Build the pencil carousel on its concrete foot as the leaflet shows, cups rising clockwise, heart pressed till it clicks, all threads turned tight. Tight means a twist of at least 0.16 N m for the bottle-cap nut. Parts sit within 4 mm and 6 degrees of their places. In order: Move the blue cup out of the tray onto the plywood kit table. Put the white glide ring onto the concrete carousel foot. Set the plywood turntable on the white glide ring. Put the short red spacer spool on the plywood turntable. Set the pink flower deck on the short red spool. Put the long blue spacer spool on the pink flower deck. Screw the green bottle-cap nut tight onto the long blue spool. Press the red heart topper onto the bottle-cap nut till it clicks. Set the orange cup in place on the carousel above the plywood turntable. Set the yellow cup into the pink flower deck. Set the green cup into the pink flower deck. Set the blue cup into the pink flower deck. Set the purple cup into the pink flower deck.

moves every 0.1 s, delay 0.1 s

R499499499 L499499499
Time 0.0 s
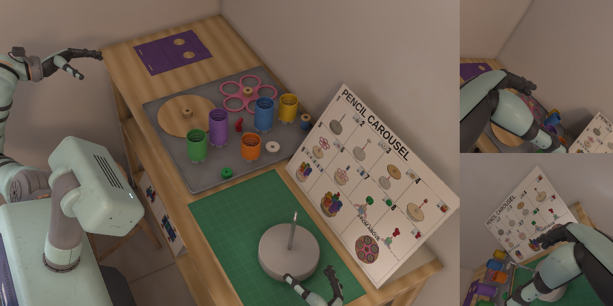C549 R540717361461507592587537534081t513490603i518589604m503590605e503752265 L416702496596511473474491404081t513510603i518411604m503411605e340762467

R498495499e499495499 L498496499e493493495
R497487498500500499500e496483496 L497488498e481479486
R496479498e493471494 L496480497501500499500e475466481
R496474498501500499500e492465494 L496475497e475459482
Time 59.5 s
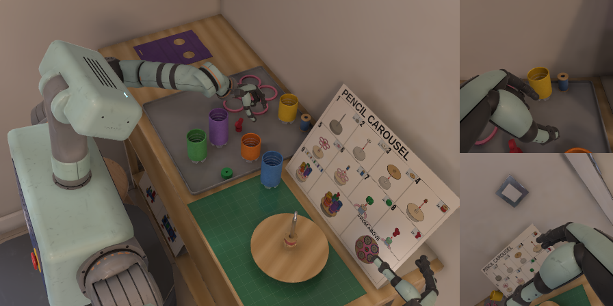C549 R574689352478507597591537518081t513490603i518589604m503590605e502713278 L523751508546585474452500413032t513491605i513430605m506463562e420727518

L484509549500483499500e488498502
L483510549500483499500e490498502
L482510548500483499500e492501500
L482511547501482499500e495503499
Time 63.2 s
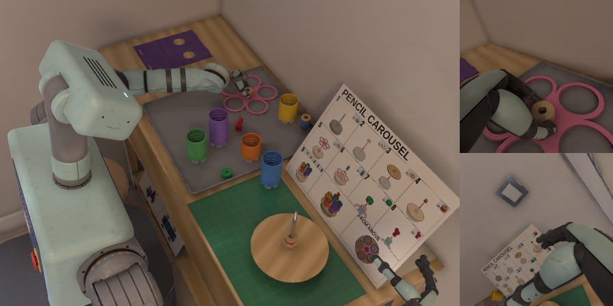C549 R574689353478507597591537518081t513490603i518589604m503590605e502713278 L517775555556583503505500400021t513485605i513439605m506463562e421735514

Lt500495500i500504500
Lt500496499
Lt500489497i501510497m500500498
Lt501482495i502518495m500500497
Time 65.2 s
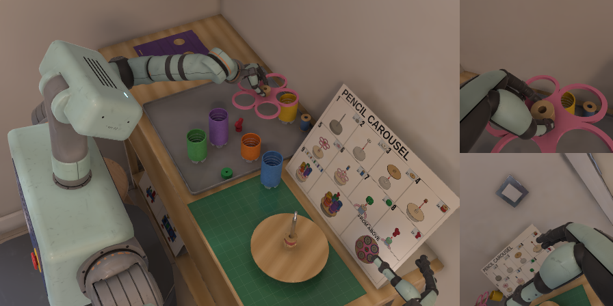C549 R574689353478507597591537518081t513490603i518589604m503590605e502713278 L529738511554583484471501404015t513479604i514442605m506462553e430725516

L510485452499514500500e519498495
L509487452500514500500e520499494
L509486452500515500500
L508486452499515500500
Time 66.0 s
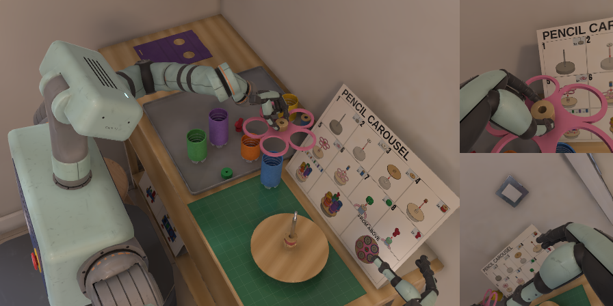C549 R574689352478507597591537518081t513490603i518589604m503590605e502713278 L536727467541583463432501426015t513479604i514442605m506462553e449723508

L505489451499515500500
L504490451500515500500
L503491451500514500500
L503492450499513500500t504481495i502521493
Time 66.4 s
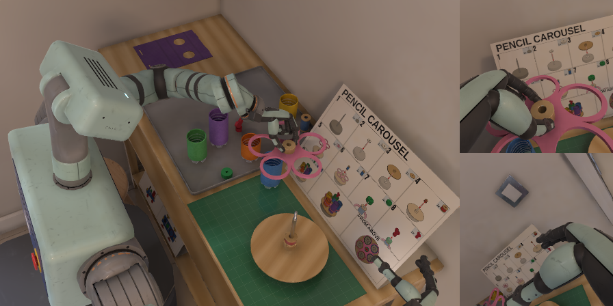C549 R574689352478507597591537518081t513490603i518589604m503590605e502713278 L538724447533583455419501441015t513479604i514442605m506462553e457721503

L503493450499512500500
L503494450499512500500
L502495451499511499500
L501498455500510499500
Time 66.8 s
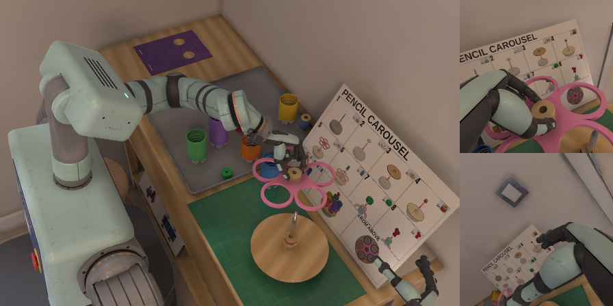C549 R574689352478507597591537518081t513490603i518589604m503590605e502713278 L539722424524583449410499457015t515480604i514442605m506462553e468719492

L501500461500508500500
L500503472499506500500
L499505484499504499500t501480494i502520493
L498504494
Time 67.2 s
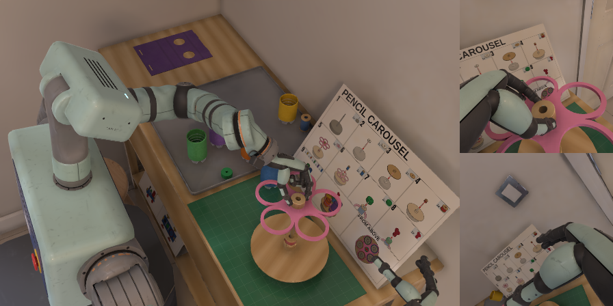C549 R574689352478507597591537518081t513490603i518589604m503590605e502713278 L540723409518583447406500467015t515480604i514442605m506462553e474719483

L498500499
hold
hold
hold
hold
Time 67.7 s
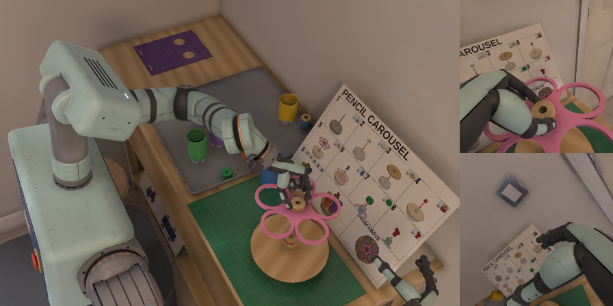C549 R574689352478507597591537518081t513490603i518589604m503590605e502713278 L540724408518582447405500468015t515480604i513442605m506462553e474720482

Lt500480494
L498498501
hold
L498499501
hold
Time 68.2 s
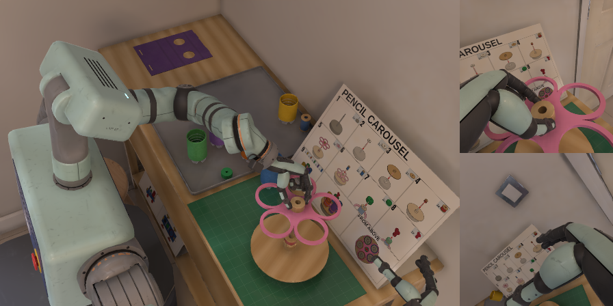C549 R574689352478507597591537518081t513490603i518589604m503590605e502713278 L540724408518582447405500468015t514480604i513442605m506462553e474720482

hold
L498500500502500499500
L498502500
L498505500502500499500
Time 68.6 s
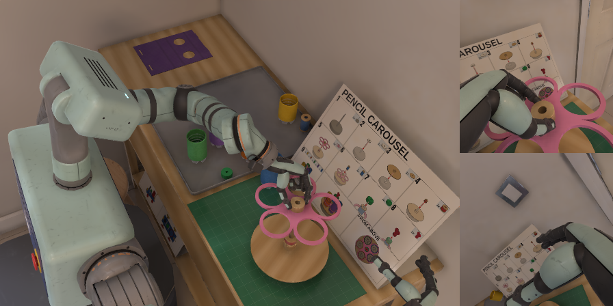C549 R574689352478507597591537518081t513490603i518589604m503590605e502713278 L540725408519583448405501468015t514480604i513442605m506462553e474720482

L498507500
L498509500
L498512500
L498516500t500480494
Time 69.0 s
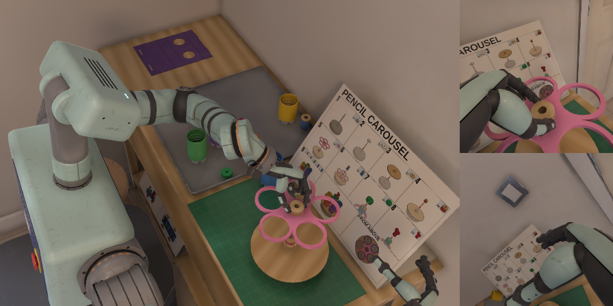C549 R574689352478507597591537518081t513490603i518589604m503590605e502713278 L540728408519584449405502468015t514480604i513442605m506462553e473722482

L498519501
L499523501
L499528501
L498531501
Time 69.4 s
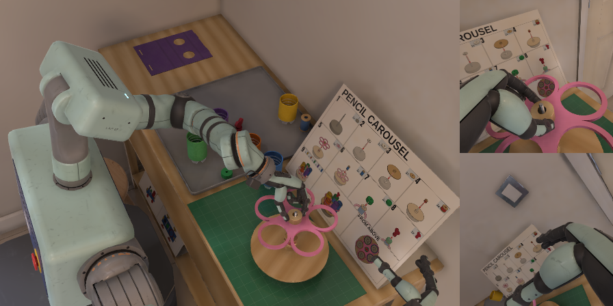C549 R574689352478507597591537518081t513490603i518589604m503590605e502713278 L540738408519584449405502468015t512480604i513442605m506462553e471728482

L498531500
L498524500
L498515501
L498506501
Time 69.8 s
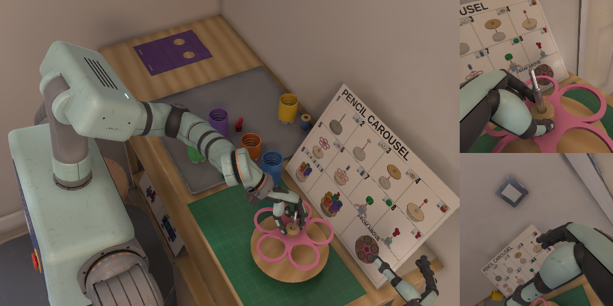C549 R574689352478507597591537518081t513490603i518589604m503590605e502713278 L540751408519584449405502468015t512480604i513442605m506462553e467736481

hold
L498499500
hold
Lt501486496i502516495
Lt500495499i500505499
